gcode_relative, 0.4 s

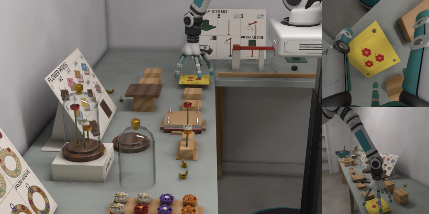R 475 -355 71, 0 0 -100, 100 0 0, 158, tips 0 -90 147, 112 -37 129, 53 73 147, -52 73 147, -111 -36 131. Base. Camera 409 1856 730, 9 -93 -35, -100 -9 -1

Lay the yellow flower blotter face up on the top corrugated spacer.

G91 G1 X1.8 Y-14.3 Z-7.7 A0.0 B0.0 C0.0 S157.8
